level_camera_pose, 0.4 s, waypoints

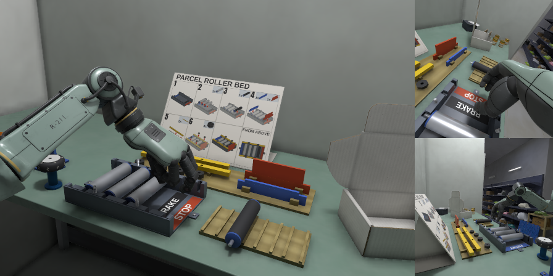R -59 369 687, 12 96 24, 91 -1 -40, 42, tips 20 26 149, 30 87 150, 8 86 150, -13 49 78. Camera 1283, 2 35 93, 100 -6 0
R485592422512596524591499460042t500500500i500500500m500500500r500500500

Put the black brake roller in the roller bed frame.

R523597405524594523590487460042i500499500r500499503
